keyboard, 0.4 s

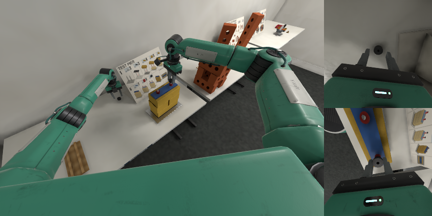R 59 441 545, 0 100 0, -57 0 82, 30. L -360 647 602, 0 100 0, 87 1 49, 50. Base. Camera 691, 0 80 59, 100 0 0

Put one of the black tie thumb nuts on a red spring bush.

R> f7 j1 x8
